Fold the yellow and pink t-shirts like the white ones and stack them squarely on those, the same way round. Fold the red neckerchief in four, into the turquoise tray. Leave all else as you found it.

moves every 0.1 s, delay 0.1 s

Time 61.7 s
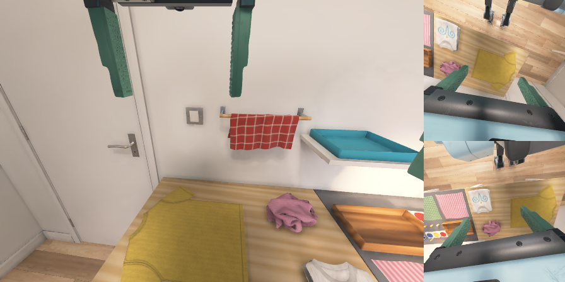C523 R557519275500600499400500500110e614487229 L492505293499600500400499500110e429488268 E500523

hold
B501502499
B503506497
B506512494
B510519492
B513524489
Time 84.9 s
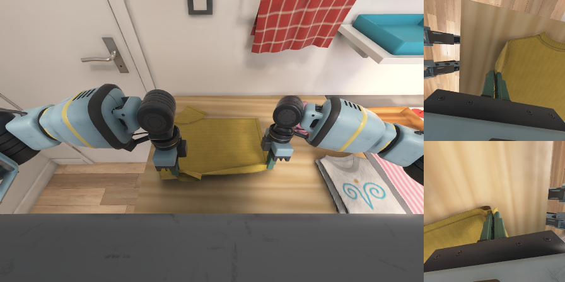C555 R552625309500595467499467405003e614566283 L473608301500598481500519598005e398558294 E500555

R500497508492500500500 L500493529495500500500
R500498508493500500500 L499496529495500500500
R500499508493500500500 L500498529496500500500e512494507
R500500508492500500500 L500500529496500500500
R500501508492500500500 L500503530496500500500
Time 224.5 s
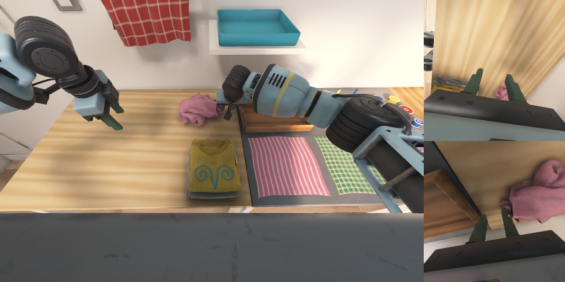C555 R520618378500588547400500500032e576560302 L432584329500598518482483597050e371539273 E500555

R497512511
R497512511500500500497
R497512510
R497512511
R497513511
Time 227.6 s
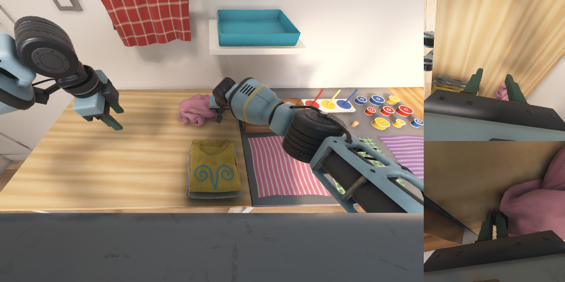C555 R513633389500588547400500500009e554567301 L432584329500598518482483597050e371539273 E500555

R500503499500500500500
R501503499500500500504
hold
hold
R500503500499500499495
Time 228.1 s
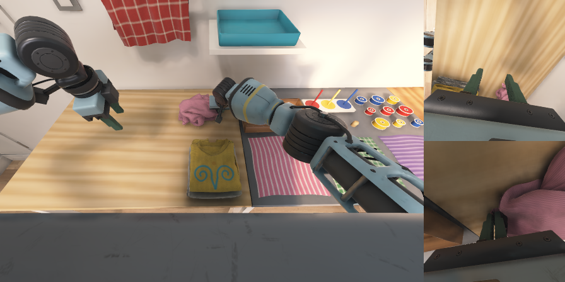C555 R513633389499588547400500499005e555567301 L432584329500598518482483597050e371539273 E500555

hold
hold
R500503499
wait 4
R501499499 L499500500
R502494498 L499500499
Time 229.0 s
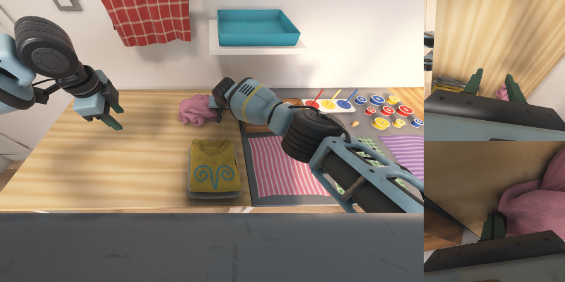C555 R512633389500588547400500499002e555567301 L432584329500598518482483597050e370539273 E500555

R504485497 L499500497
R504477494e522487504 L498500495
R504472491 L497500494
R502469488500500500500 L496500493
R500470485 L496501493
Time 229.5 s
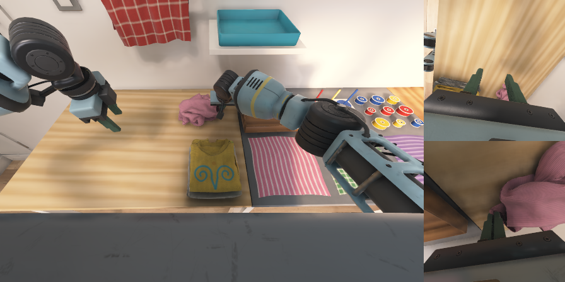C555 R514624386500588547400500499002e563562303 L431584327500598518482483597050e369539271 E500555

R497471482 L496501493
R495473479 L495500493
R494474477e514486501 L494500493
R493474477 L494500493
R492473479 L495500493
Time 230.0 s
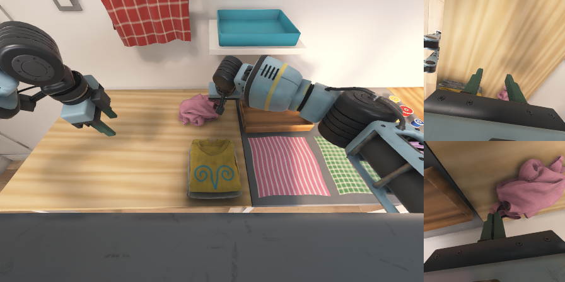C555 R512608375500588547400500500002e574554304 L428584323500598518482483597050e366540267 E500555

R490473482 L495501493
R489473484500499499500 L495500494
R487473485500497498500 L495500494
R485472486501496498500 L495500494
R484471487501495498500e491481503 L495500495
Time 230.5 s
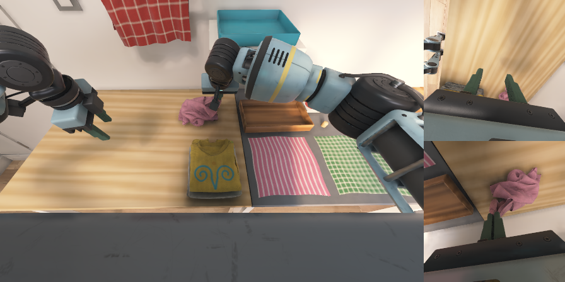C555 R507594366500588547400501498002e574549304 L426584320500598518482483597050e364540264 E500555

R483472488501495497500 L495500495
R482471489501494496500 L495500495
R482471489501494496500 L495500495
R483471491502494497500 L494500495
R484471492502494497500 L495500496
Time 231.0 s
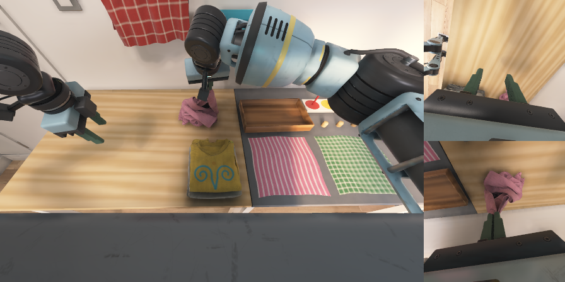C555 R496577360500587550401508487002e567538305 L423584316500598518482483597050e362540259 E500555

R485470493502494497500 L495500497
R484470493502494496500e485479498 L495501497
R485470493502494496500e486477497 L495501497
R484470494502493496500 L495500497
R484470494503493496500 L495500497
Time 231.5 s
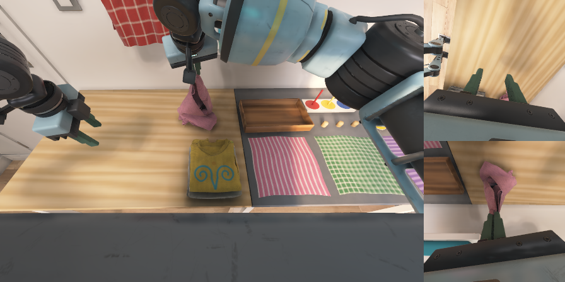C555 R488561356500585553404515476002e559527304 L420584315500598518482483597050e361540256 E500555

R485469495503493496500 L495500497
R487472496503494496500 L495500498
R489476498503495496500 L496500499
R492483499502496497500 L497500499
R495490499501497498500
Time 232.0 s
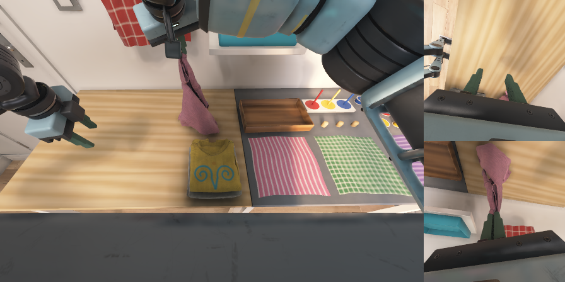C555 R481546354500582557409523467002e552519302 L418584314500598518482483597050e360540254 E500555

R498495500 L499500500
hold
hold
hold
hold
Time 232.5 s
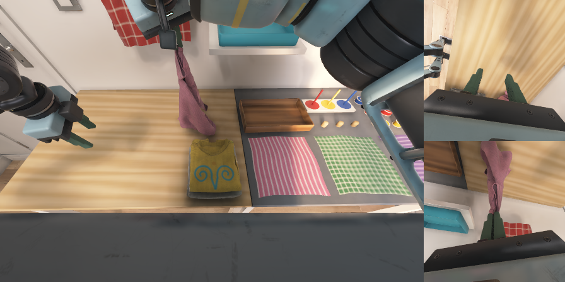C555 R480544354500582557409524465002e551519301 L417584314500598518482483597050e359540253 E500555

hold
hold
hold
hold
R500496500501500500500
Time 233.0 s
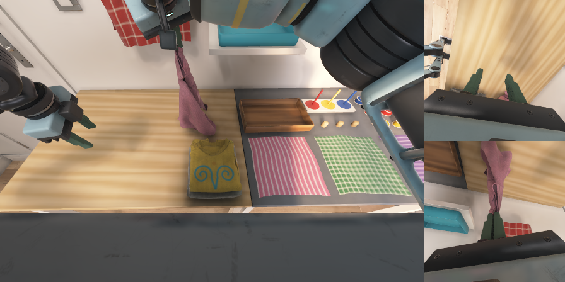C555 R480544354500582557409524465002e551519301 L417584314500598518482483597050e359540253 E500555

R499491500502499500500
R498482500504498499500
R498475501506498498500
R498468502508498498500e497481493
R498464502508498498500e496480492
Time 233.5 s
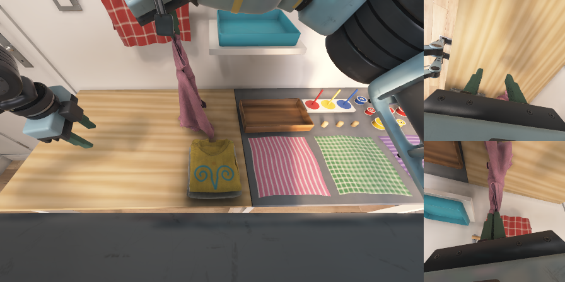C555 R479533354500577564411529465002e550513299 L417584314500598517482483597050e359540253 E500555

R499462501508498498500e498480491
R499461501509498498500
R499462501509498498500
R499462500508497498500
R500462500507497497500
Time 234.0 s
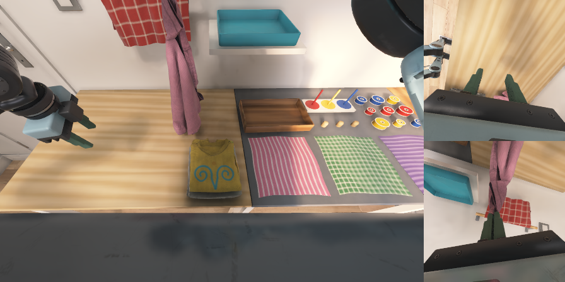C555 R478513355500566575414538466002e548503295 L417584314500598517482483597050e359540253 E500555

R500462500507498497500
R500462500508498497500
R500463500508498498500e496482488
R500466500506498498500
R500471499505498498500
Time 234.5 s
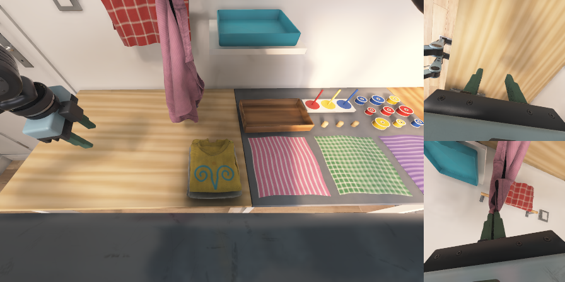C555 R479494355500557582417545469002e546496290 L417584314500598517482483597050e359540253 E500555

R500480499504499498500
R500488500
R500494501501500499500
R500498501501500500500
R500500500
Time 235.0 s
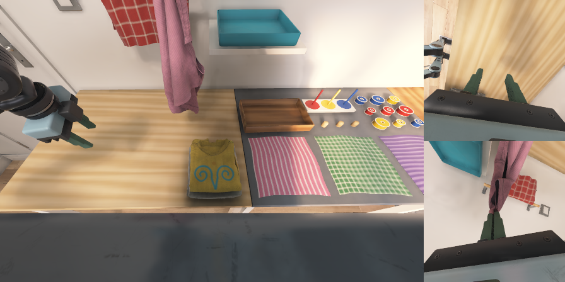C555 R478486355500553585418549469002e544492286 L417584314500598518482483597050e359540253 E500555

hold
hold
hold
hold
hold
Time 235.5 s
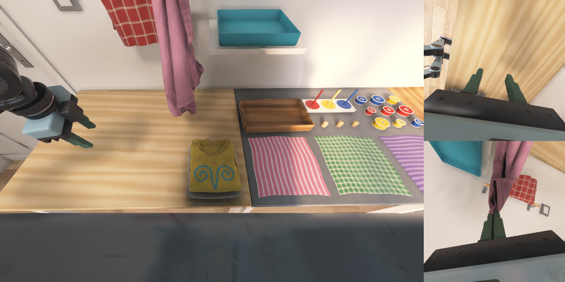C555 R479486355500553585418549470002e544492286 L417584314500598518482483597050e359540253 E500555

B500501500
B500503500
B499506500
B498510500
B498514500
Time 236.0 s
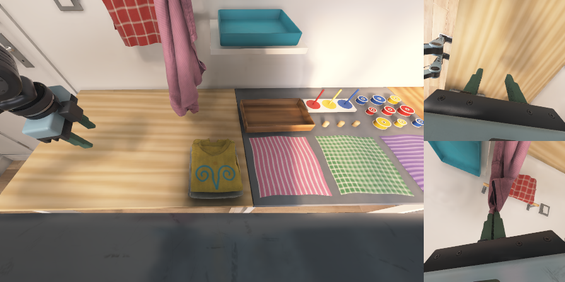C555 R479487355500553585418548470002e543492286 L417584314500598517482483597050e359540253 E500555

B498518500
B497522500
B496525500
B496527500
B496529501
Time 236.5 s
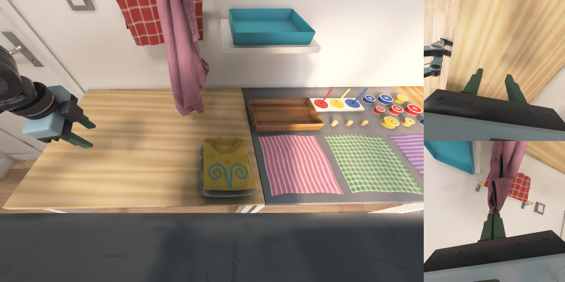C555 R479486355500553585418548470002e544492286 L417584314500598518482483597050e359540253 E500555

B496532501
B495534500
B495536500
B495537500
B495538500
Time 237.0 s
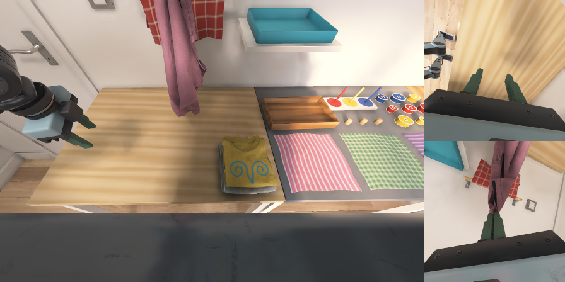C555 R479486355500553585418549470002e544492287 L417584314500598518482483597050e359540253 E500555

B494538500
B494539501
B495539501
B495538500
B495537500
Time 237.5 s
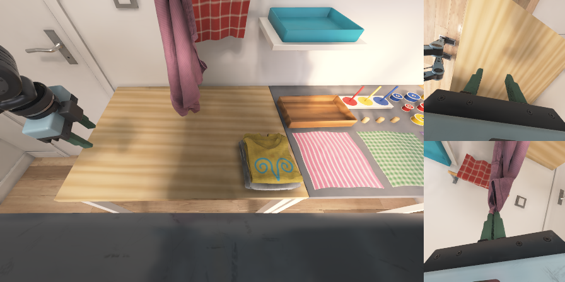C555 R479486355500553585418549470002e544492286 L417584314500598518482483597050e360540253 E500555

B495535500
B495534500
B495532500
B496530500
B496527500
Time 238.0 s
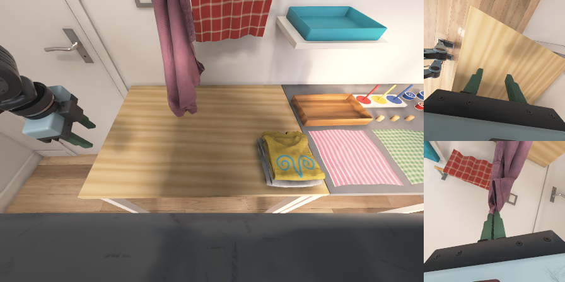C555 R479486355500553585418549470002e544492287 L417584314500598518482483597050e360540253 E500555

B497524500
B497521501
B497518501
B498514500
B499510500
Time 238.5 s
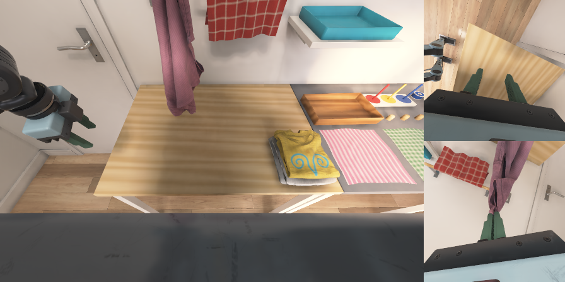C555 R479486355500553585418549470002e544492287 L417584314500598518482483597050e360540253 E500555

B499506500
hold
hold
hold
hold
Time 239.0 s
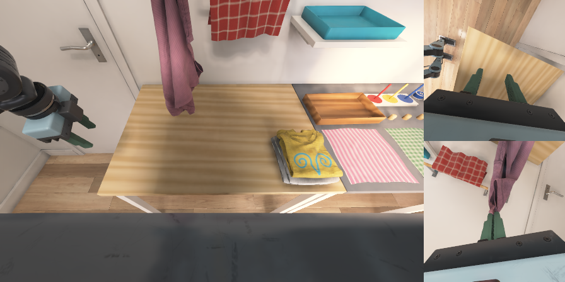C555 R479486355500553585418548470002e544492287 L417584314500598518482483597050e359540253 E500555

hold
hold
hold
hold
hold
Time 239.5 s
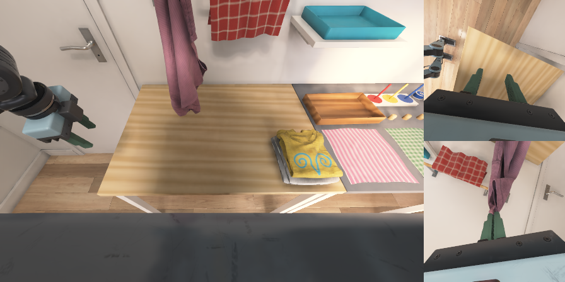C555 R479486355500553585418548470002e544492286 L417584314500598518482483597050e359540253 E500555

hold
hold
hold
hold
hold
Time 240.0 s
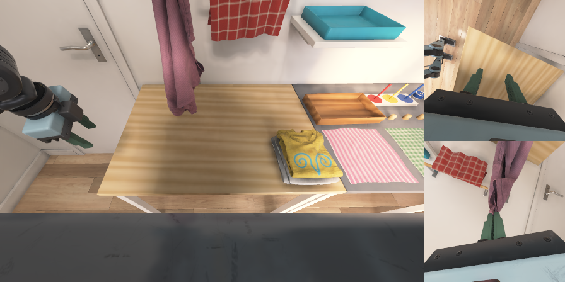C555 R479486355500553585418548470002e544492286 L417584314500598518482483597050e359540253 E500555

hold
hold
E505488
E515463
E525436
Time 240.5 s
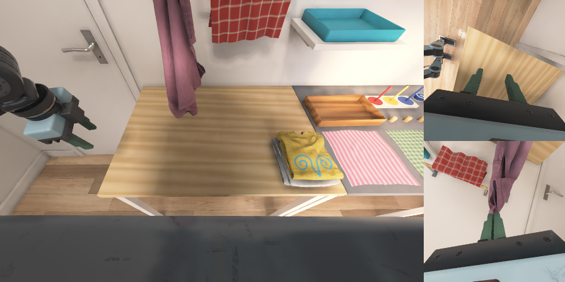C552 R481487355501553585417548471002e545493285 L419585314500598518484483597050e360541255 E501552

E530424
E526434
hold
hold
hold
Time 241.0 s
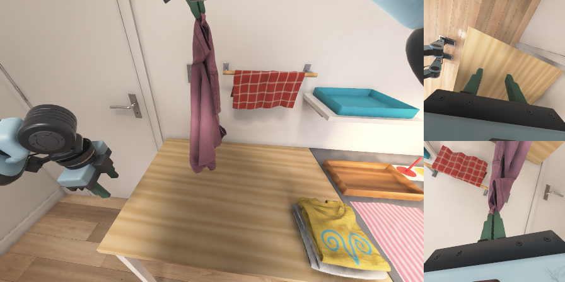C535 R495493353511553584415549481002e551499276 L429591320502598517495483598050e363547268 E508535

hold
hold
hold
hold
hold
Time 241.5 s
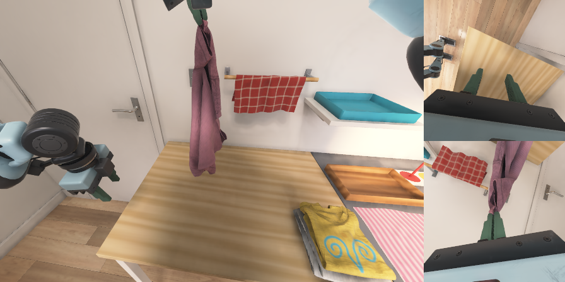C535 R495493353511553584415548481002e551499276 L429591320502598517495483598050e364547268 E508535

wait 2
R500499500500499500500 L500500501
R500498499500498500500 L501500502499500499500
R501497499500496500500 L502501503499501497500
R502495499501494500500 L503502504499502495503
R502494498501493500500 L503502506499502495500
R501494497500492501500 L503502507498502494500
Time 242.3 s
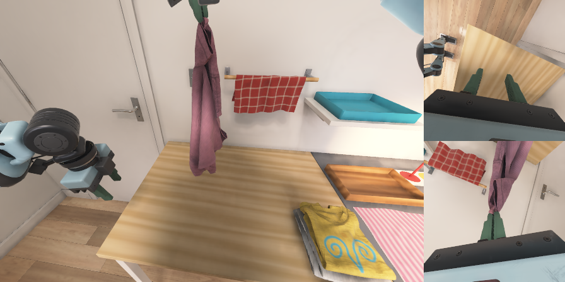C535 R496492352505552585416549475002e555499276 L430591322508598516496485599053e363547268 E508535

R501494498500491501500 L504502507498502494500
R501494499501492500500 L504502507498502494500
R501493498502492500500 L505502507498502494500
R501493497502492500500 L504503506498502494503
R502494497501492500500 L504503507499502493500
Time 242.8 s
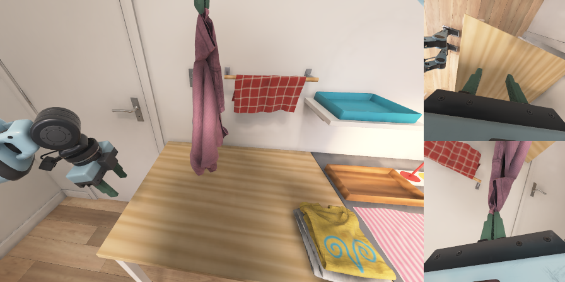C535 R496488351492551586420548464002e562500277 L432593325519598511498489599053e364549268 E508535

R502494498501492500500 L504503507498502493500
R501494498502492501500 L504502507498502494500
R501493498503492501500 L505502507499502494500
R502494498502492500500 L505503506499502494500
R501495497502492500500 L504503506498501494503
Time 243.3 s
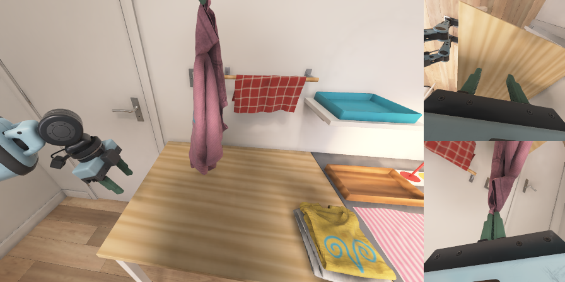C535 R497485350480548585425549455002e567501278 L434594329530595508501492600056e364550269 E508535

R501494497502492500500 L505503507498501493500
R501494498503493500500 L505503507499502493500
R502495498503493500500 L505503507499502494500
R501495497503493500500 L505503507498502494503
R501495498503493500500 L505503507498502494500
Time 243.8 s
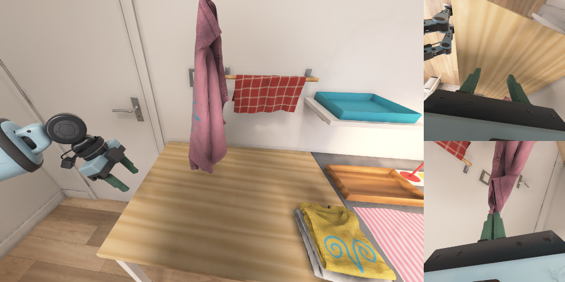C535 R498482349467544583433551446002e573504279 L437596333542591503503495600062e365552271 E508535

R501495498503493500500e510502499 L505503507499502494500
R501495497502492500500 L505503506499502493500
R501494497502492501500 L505504506499501493500
R501494498502493501500 L505504507499501494500
R501496498501493500500 L506504507499502494503
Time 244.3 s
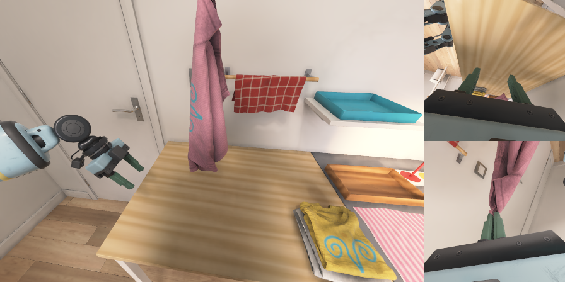C535 R498479347456540580440553440002e578505279 L440597336553585499506497600062e367554273 E508535

R501495498501492500500 L506503507499502493500
R501495497501492501500 L506504507498501493504
R501495497501493501500 L506504507499501493500
R501496497501492501500 L506504506499502494500e504502505
R501496497501492501500 L506504506499502494500
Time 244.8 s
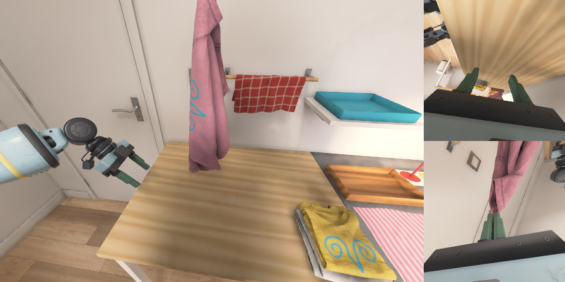C535 R499477346445539574449554433002e580508280 L443599340563577496509498600066e369557276 E508535

R502495497501492501500 L506503507499501493500
R501496498501492501500 L506504507499501493503
R501496498501492501500 L506504507499501493500
R501496497500492501500 L506505506499501493500
R501496497500493502500 L506504506499501494500
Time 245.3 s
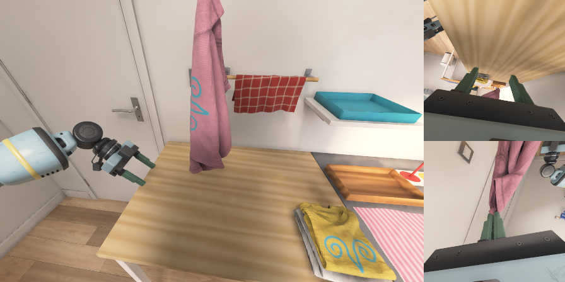C535 R499475344433536565458554427002e581510281 L447602344572569492511499599069e372560279 E508535

R500497497501493502500 L506504506499501494500
R500497498501494501500 L505503505499501495500
R500498499500496501500 L504502504499501497500
R500498499500497501500 L502501502500501498500
R500499499
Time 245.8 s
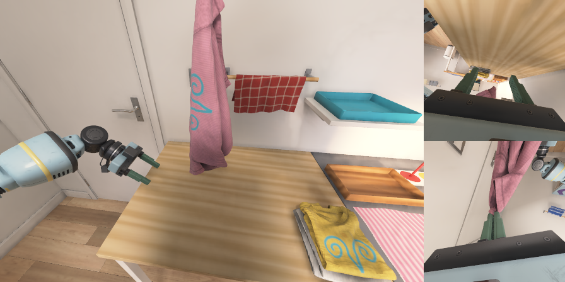C535 R499473343426534558465554423002e581512282 L449603346578562489513500599069e375563281 E508535

L500500500
hold
hold
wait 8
L501500500499500499500
R500500499500499499500 L502499501499501499500
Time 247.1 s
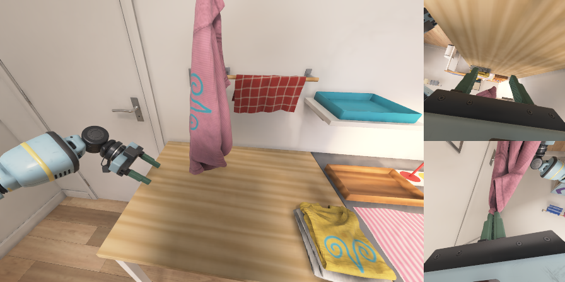C535 R499473343426534557465554423002e581512282 L449603346578562489514500599069e375563281 E508535

R500500498499497499500 L504499501499502498500
R501500497499496499500 L506498501499503497497
R501500497500495499500 L507498501499503497500
R501500497500494499500 L507497501499503497500
R500500496499494499500 L508497500498503496500
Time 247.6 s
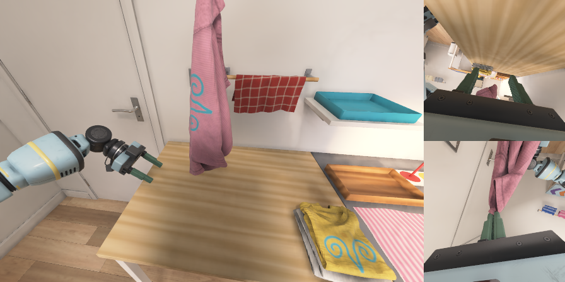C535 R500473342423536552471554421002e580512282 L452602347580558485518501598066e378564284 E508535

R500500496499494499500 L508497501498503495497
R500500496499494499500 L507497501499504496500
R501500497500494499500 L508497501499504496500
R501500497500495499500 L508497501498504496500
R500500496500495499500 L508497501498503496496
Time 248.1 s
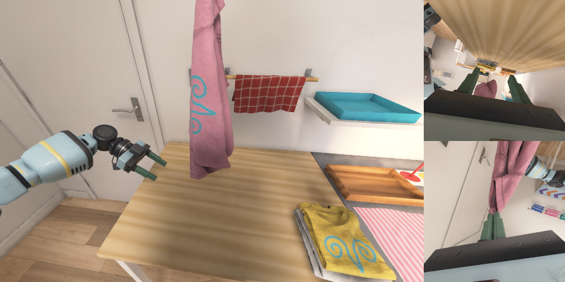C535 R500473340418538543481553418002e579513283 L456600347583551478525502597063e383567288 E508535

R500500496499494500500 L507497502499503496500
R500500496499494500500 L508497502499503495500
R501500497500494500500 L508497501498503495500
R501500497500494500500 L508497501498503496496e509500507
R501500496500494500500 L508497501499503496500
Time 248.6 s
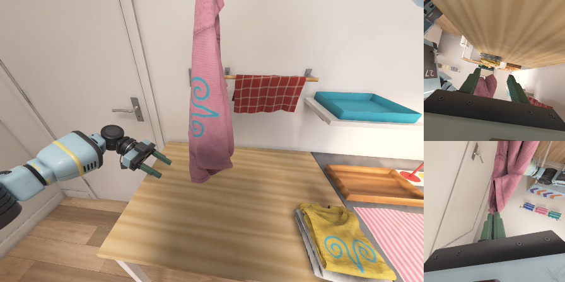C535 R500473338414538534490553416002e577513283 L460599348586543471531503595055e387568291 E508535

R500500496500494500500 L508496501499503495500
R500500496500494500500 L507498501499503495500
R500500497500494501500 L508497501499503495496
R500500496500494501500 L508497501499503496500
R501500496500495501500 L508497501498503496500
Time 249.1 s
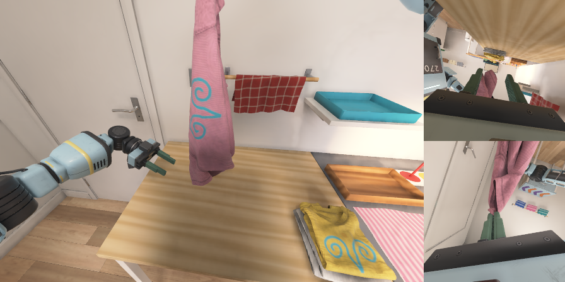C535 R500473336411538524500553415002e575513284 L465597349587535465536502593051e393570295 E508535

R501499496501495501500 L508496502498503495500
R501500497501494501500 L508497501499502495496
R500501497500494501500 L508497501499502495500
R500500496500494501500 L507497501499502495500e512508504
R500499496500495501500 L507497501499503495500
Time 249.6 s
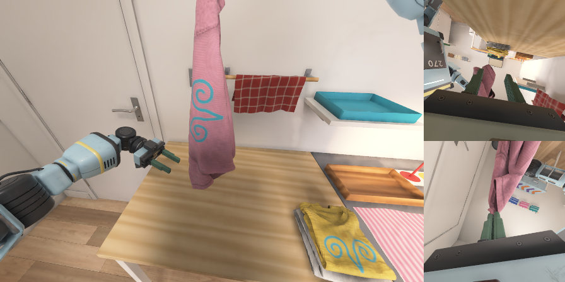C535 R500473334408536515507553416002e574514284 L469595349588526461541501591047e399573297 E508535

R501500498500496501500 L506499501499502496500
R500501499500497501500 L505498501499501498500
R500500499500498501500 L502499501499501499500
L501499500
hold
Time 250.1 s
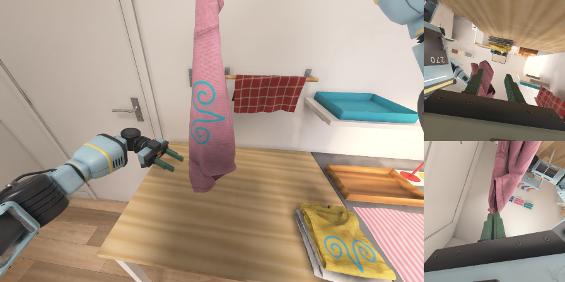C535 R501473333407534509511554416002e573515285 L471595350588521457544500590047e403574299 E508535

hold
hold
hold
hold
hold
hold
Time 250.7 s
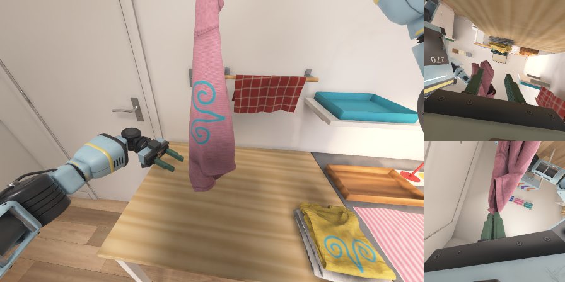C535 R501473333407534509511554416002e573515285 L471595350588521457544500590047e403574299 E508535

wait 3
R500500499 L500500499
R500500497500499499500 L501500498500501500500
R501500495500497499500 L502500496501502500500
R501500493501496499500 L503500494501503500500
R501500493501495498500 L504500492500504501500
R501500492500494498500 L504500491500504501500
